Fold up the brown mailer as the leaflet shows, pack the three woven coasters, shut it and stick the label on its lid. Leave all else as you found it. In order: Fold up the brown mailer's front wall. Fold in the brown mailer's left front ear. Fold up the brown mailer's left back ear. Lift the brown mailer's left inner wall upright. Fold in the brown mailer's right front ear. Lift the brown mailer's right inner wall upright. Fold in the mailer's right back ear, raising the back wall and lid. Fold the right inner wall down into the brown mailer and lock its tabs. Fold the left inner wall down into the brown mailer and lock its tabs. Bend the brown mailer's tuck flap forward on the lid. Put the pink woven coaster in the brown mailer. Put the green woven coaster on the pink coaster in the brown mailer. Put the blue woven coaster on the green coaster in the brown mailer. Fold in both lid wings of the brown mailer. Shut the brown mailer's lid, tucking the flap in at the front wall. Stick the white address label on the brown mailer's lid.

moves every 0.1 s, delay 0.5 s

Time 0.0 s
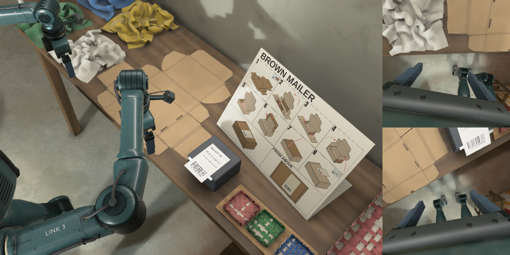C555 R460731404499600500547501412110e460687330 L390745486499600500547500412110e316701485

hold
B503502504
B512509516
B523518531
B532526544
B538531552
B540533555
B539532553
B533528546
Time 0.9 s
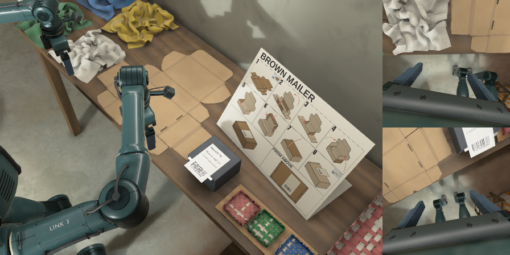C555 R461731410499600501549501413110e461687334 L388744490499600500549500413110e315700487

B525520535
B514511520
hold
hold
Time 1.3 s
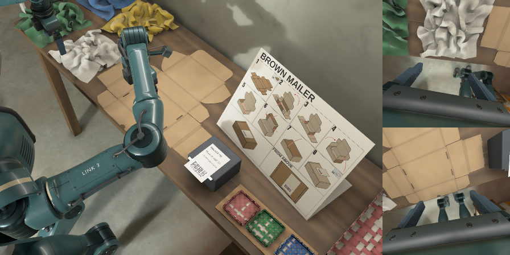C555 R458731446499600500562501421110e470687369 L374745514499600500562500421110e303700498

hold
hold
hold
hold
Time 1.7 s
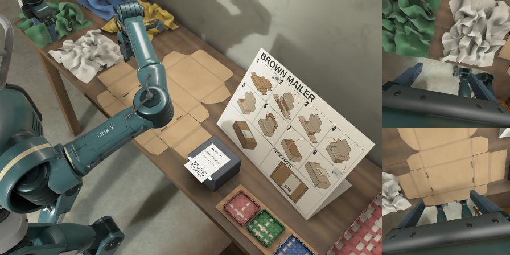C555 R454731467499600500569500427110e473687395 L364745527500600499569500427110e293701506

R506507500500512505500 L515502484501510499460
R512514502500524511500 L530505468501519499460
R516518502501530513500 L538506459501524499460
R515517502501530513500 L537506460501524499460
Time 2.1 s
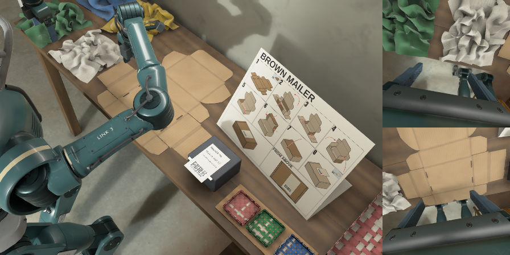C555 R454731466499600500568501427110e473687394 L365745526500600499568500427110e294701506

R514517502501529513500 L536506460501524499460
R515517503501529513500 L537506460501523498463e535498511
R516517503500529513500 L537506460501523498500e540496509
R515516504500529513500 L536506460502523498500
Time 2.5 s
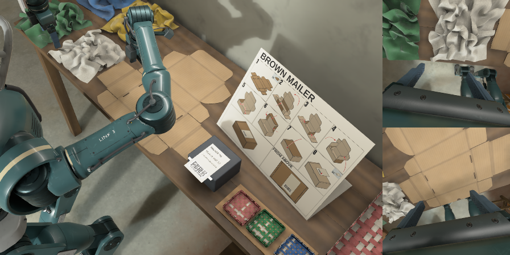C555 R457735466489599501550507414110e474690393 L373746518500600501554500416096e297701508

R515517504501529513500 L536505460502524498500
R516516504501529512500 L537505460501524498500
R516516504501529512500 L537506460501523499500
R517516504501530513500 L537506461501523499500
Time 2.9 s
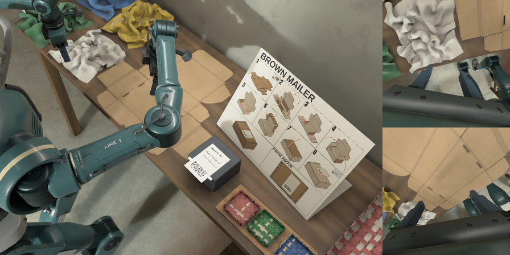C555 R464742467473596511507513401110e478697388 L388748501503600502522501403060e311700513

R517516504501530513500 L536506460501524499500e549499493
R516515504500527512500 L536506460501524498500
R510509503500517507500 L536505460501523498500
L536506460501523498500
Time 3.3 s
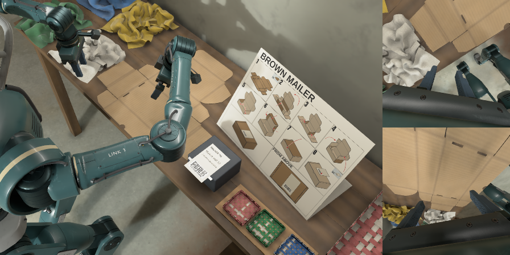C555 R470749469463589525463510408110e480705383 L404751484506600503488504401046e330700515

L536505460501523498500
L534505462501522498500
L522503476501514499500
hold
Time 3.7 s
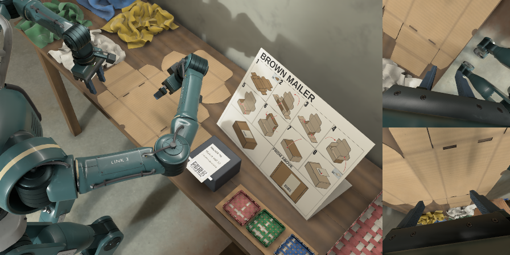C555 R477755471461582541428500430110e482710376 L419753467508600502454506411046e352700512

hold
R500500500 L499500501
hold
hold
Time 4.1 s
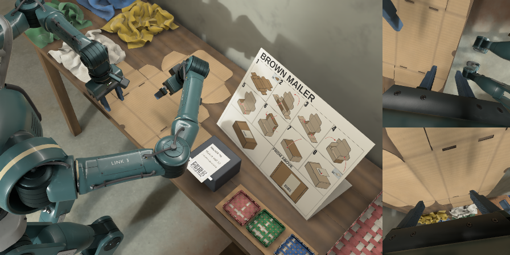C555 R478755471461582542427500432110e482711375 L434756451511599501429508430046e372702503

hold
R500500499
hold
hold
hold
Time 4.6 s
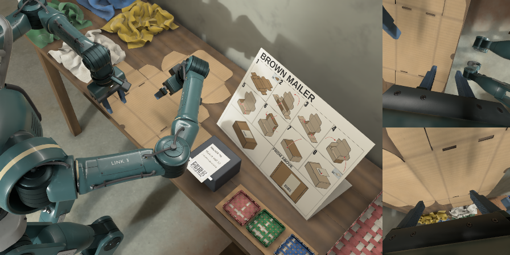C555 R477755471461582542427500432110e482711375 L434756450511599501428508431046e374703502

R499516499e501500500 L501516502e500505500
R498532498e499514498 L502533503e499513500
R498540498e497522497 L503541504500501500500
R498537498e496521499 L503538503
R498528498500501500500e498512500 L502529502
R499518500 L501518501
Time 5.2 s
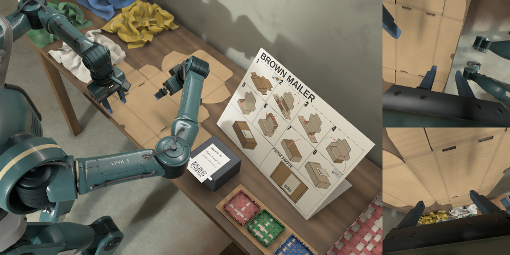C555 R478755471461582542427500432110e483711375 L434756450511599501428508431046e374703502

R500513500 L500509500
hold
hold
R499514500 L504504505
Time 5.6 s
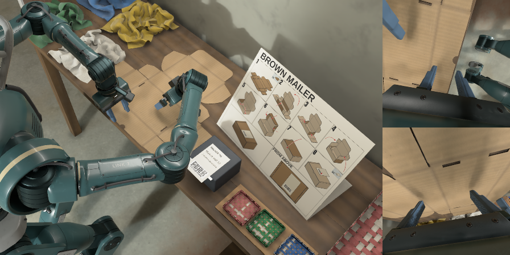C555 R477770470461582542427500432110e482718375 L435771452511599501427508432046e374709501

L507502510
L507500510
R499515500499500499500 L506497509
L506493507
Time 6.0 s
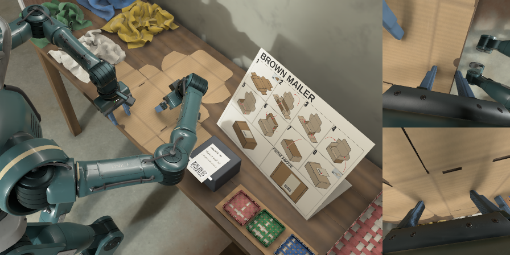C555 R477771470461581543427500432110e481719375 L435774452511599501427509432045e374711501

R498515499 L506489507
L505487505
L504486504
L505486505
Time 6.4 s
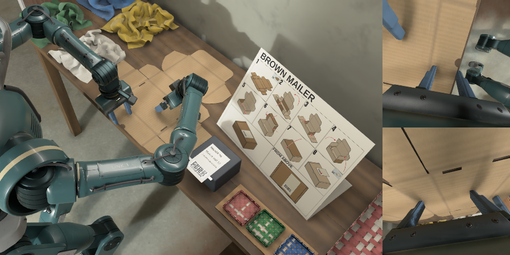C555 R477771470461581543426500433110e481719375 L436774453510600500427507432047e374711501

L507486507
L509485508
L511486510
L513489511
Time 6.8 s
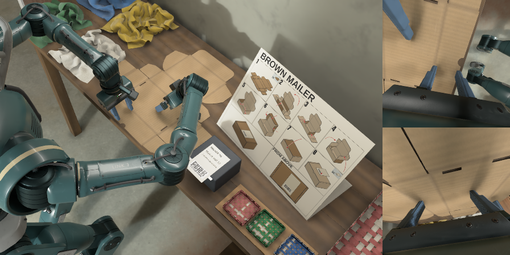C555 R477771470461581543426500433109e482719375 L438770455511599501427508432046e374709502

L514492513501500499500
L515495514504500496500
L516497515507499492500
L516503515509499490500
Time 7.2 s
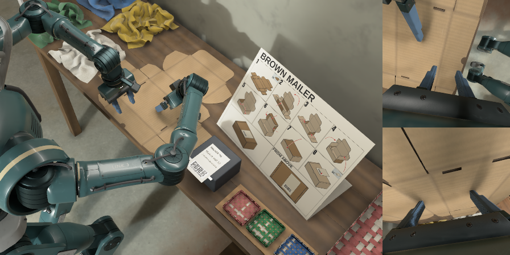C555 R477771470461581543426500433109e481719375 L440764457511599501427509432046e374706502

L516509515509499490500e499497501
Re499504501 L515514514508499492500e500501500
L513515512506499493500
L510516509504499495500
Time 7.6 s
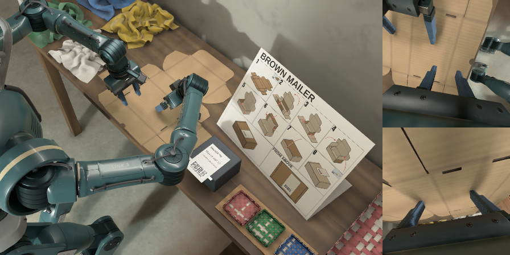C555 R477771470461581543426500433109e481719375 L446760462513599503427512432046e375704501

L507515507503500497500
L504510504502500498500
L501501500500500500500
L493484494495500505500
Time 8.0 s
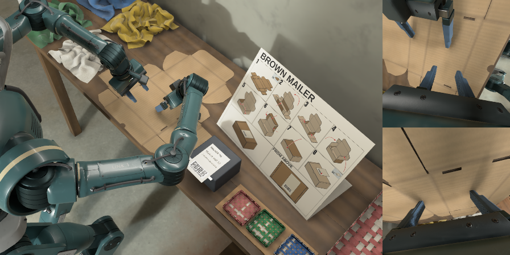C555 R477771470461581543426500433109e482719375 L452762468527595516431530434046e375704501

L485468487491501509485
L475467480489501512500
L467476477488501512460
L461485488490501507500e479494513
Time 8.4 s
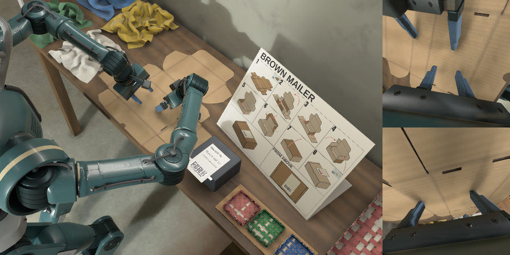C555 R477771470461581543426500433109e482719375 L455768471532593521434537435046e376707501

L457490503493501501500e463495521
L457492515496500496500
L458494520498499493500
L459495522499499492500
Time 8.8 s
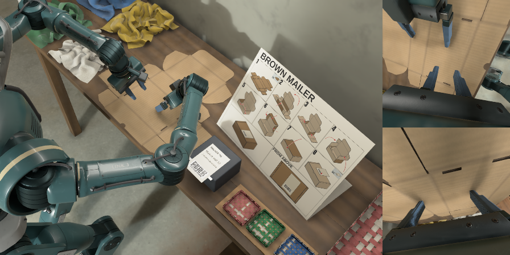C555 R477771470461581543426500433109e482719375 L449757466522597511430523433032e374702501

L462495521499499493500
L476497514499500496500
hold
hold
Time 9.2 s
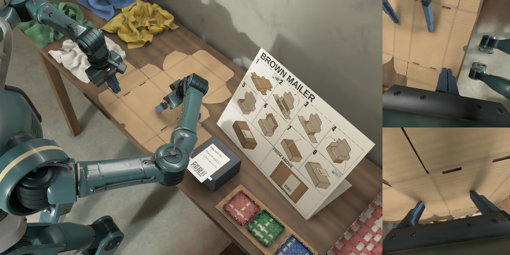C555 R477771470461581543426500433109e482719374 L431752465519598500429514431000e361700509

hold
hold
hold
L502502501
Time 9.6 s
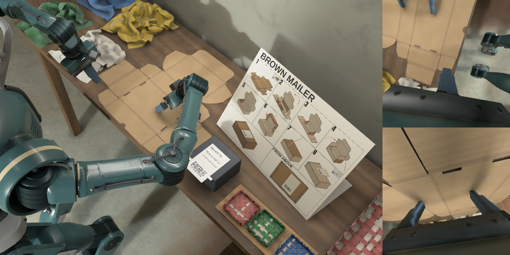C555 R477771470461581543426500433109e482719375 L416749472529596499431520430000e338702515

hold
hold
L501501501
hold
hold
